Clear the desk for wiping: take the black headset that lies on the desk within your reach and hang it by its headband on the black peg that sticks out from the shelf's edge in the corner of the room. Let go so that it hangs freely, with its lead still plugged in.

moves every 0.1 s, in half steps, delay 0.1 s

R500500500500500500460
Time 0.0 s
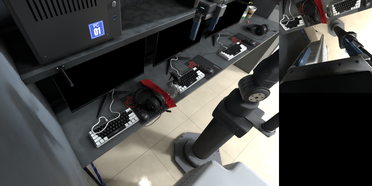C550 R563586400500600500579500561110

R494510499500500500460
R484528502500502500460
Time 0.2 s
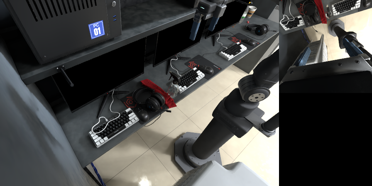C550 R563587400500600500579500561110

R471550500501504498500
R461568500499504497460
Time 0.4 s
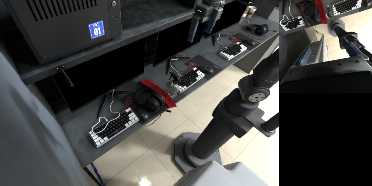C550 R560592400501600500580499560085

R453580501499504497460
R451588502501506498470
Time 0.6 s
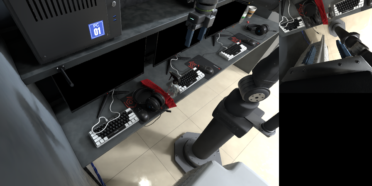C550 R555601401502600500581499559062

R450590500500506500500
R448592499500506500500
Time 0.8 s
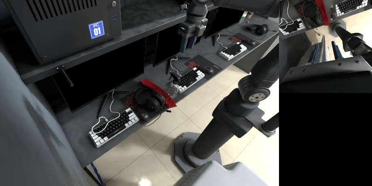C550 R550610400502600500582498557040

R448592499499506497500
R448592499
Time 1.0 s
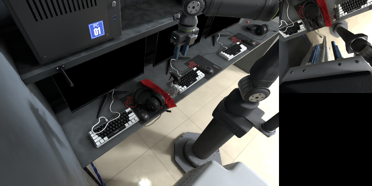C550 R544620400504600500584497555040

R450588500500504500500
R448592499501506498500
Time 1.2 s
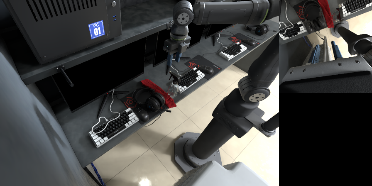C550 R539630400504600499584497554040

R451590498501506498500
R450592500501506498500
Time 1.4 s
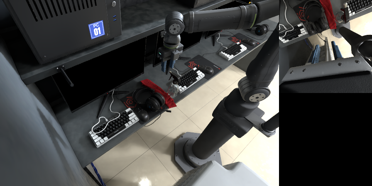C550 R533640400505600500585496552040

R449590501500506500500
R447590501498506499500
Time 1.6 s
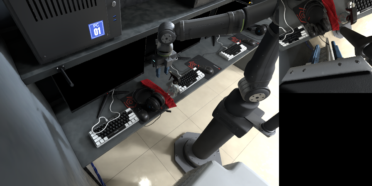C550 R528650400506600500587495550040

R447590501498506499500
R446592502501504498500
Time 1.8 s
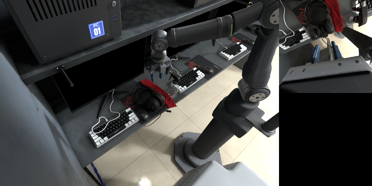C550 R522660400507600499588495548040

R447586505501504498500
R446588504500506500500
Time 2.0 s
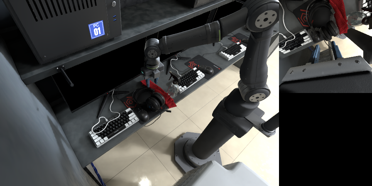C550 R517669401508600499588493547040

R445588506500506500500
R447586507501506498500
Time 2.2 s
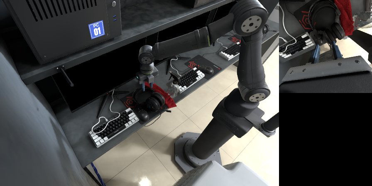C550 R511678401508600499589493545040

R448580508
R453572508500504500500
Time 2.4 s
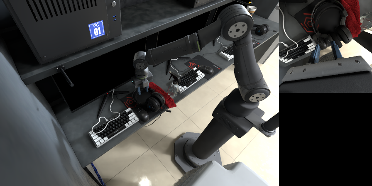C550 R505688402509600499590492543040

R462558507500504500500
R468548508
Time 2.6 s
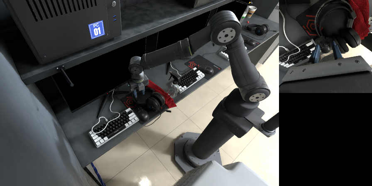C550 R501694403510600499591492542040

R478532505500502500500
hold
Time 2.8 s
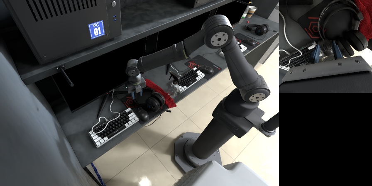C550 R498698403510599499591492541040

hold
hold
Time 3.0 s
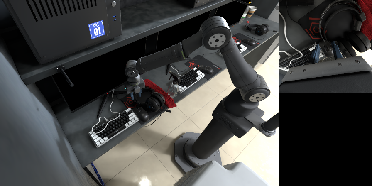C550 R498698403510600499591492541040

R500500500
R499504502
R495518507
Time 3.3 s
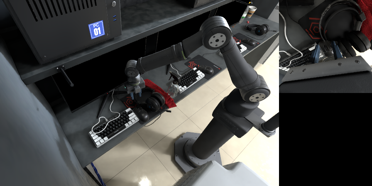C550 R498698403510600499591492541040

R493534510499498502500
R492550512
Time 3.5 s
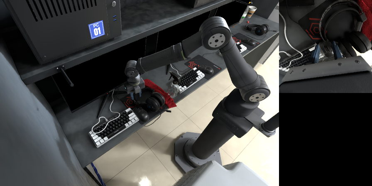C550 R497700404510600499591492541040

R495558511
R499560506
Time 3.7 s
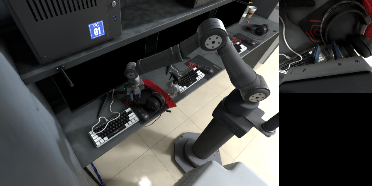C550 R497706405509600498591493542040

R504552502
R503540499
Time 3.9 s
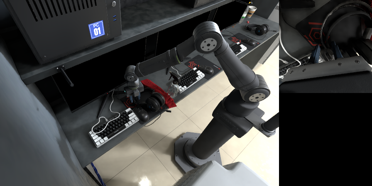C550 R497712406509600498591493542040

R503528499
R501514498
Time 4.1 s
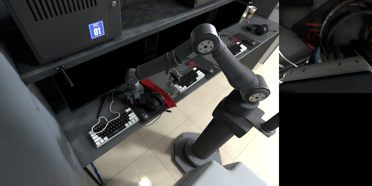C550 R497716406509600498591493542040

hold
hold
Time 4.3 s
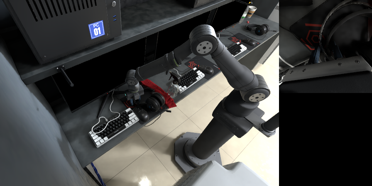C550 R497717406509600498591493542040

R500500500498500499460
hold
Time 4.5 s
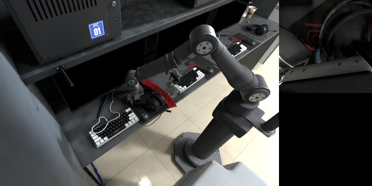C550 R497717406509600498591493542040

hold
hold
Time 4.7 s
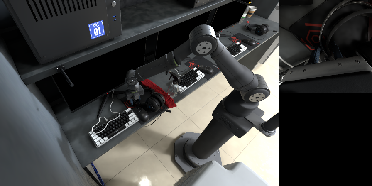C550 R497717406509600497591493542037

hold
hold
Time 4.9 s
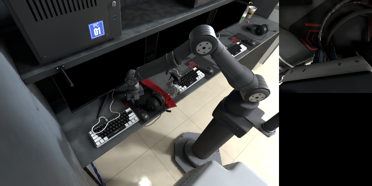C550 R497717406509600498591493542019

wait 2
R503480499
R503456497
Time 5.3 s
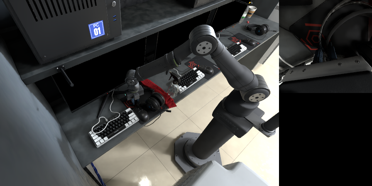C550 R497716406509600498591493542019

R501430492501500503500
R498414484505498504500
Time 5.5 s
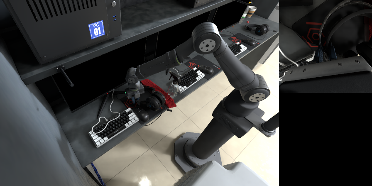C550 R497709405507600498591494542019

R491412472512498512500
R481416459518498519500
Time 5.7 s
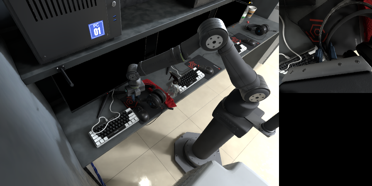C550 R496700402502600502591497542019

R475424452520496524500
R474428451522496525500
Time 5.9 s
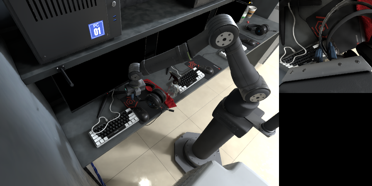C550 R494692397492599510590503544019

R474432451522496525500
R474430451521496527500
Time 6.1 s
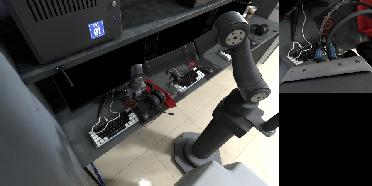C550 R491685392483597518589508545019

R474428451521496527500
R474430451521498527500
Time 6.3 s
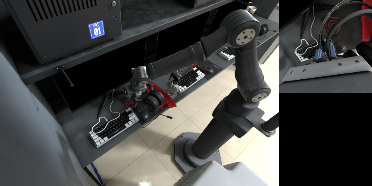C550 R488677387472593525587514547019

R474430449523498528500
R474430449522496525500
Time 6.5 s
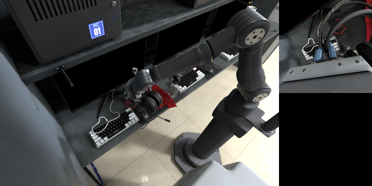C550 R485670382462587532585519549019

R474426449522496525500
R475428452521496527500
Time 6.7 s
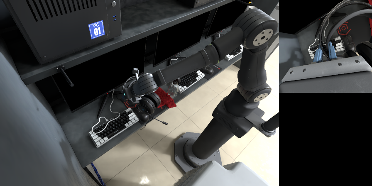C550 R482662376453580538582523552019

R474426449523496528500
R474430449523496528500
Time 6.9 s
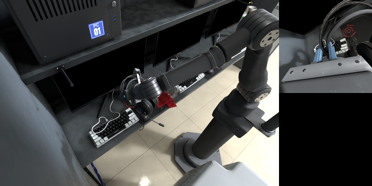C550 R480654371444571543578528556019

R475426447523496528500
R477424448523498528500
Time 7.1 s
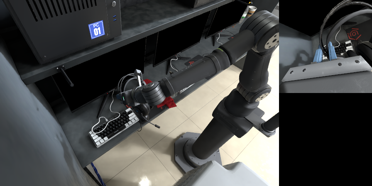C550 R477646365436560548574531559019

R477426448523498528500
R477428448523496528500
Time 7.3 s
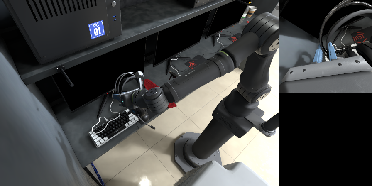C550 R474639360430549552570534562019

R475426447523496528500
R477426448521496527500
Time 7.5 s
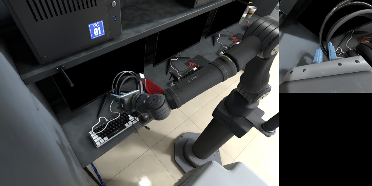C550 R472631354425537554566536566019

R478426446523496528500
R480426447523496528500
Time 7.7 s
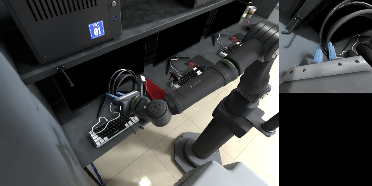C550 R469623348421524556561537570019

R480432452522498525500
R483436455518498523500
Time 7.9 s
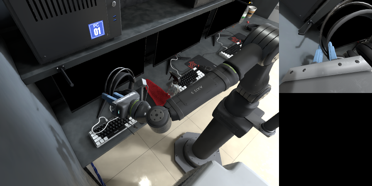C550 R467615343418512556556537574019

R486450463515498520500
R491458472513498515500
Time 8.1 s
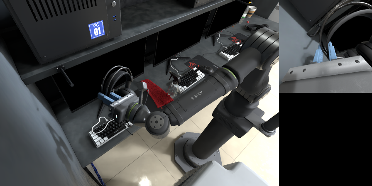C550 R466609339417503556553537576019

R494478484508498508500
R498490495
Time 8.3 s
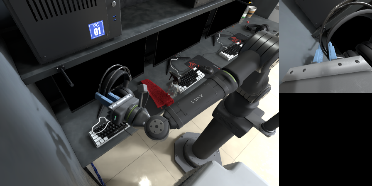C550 R465607337417498556551537577019

hold
R500500500503500499500
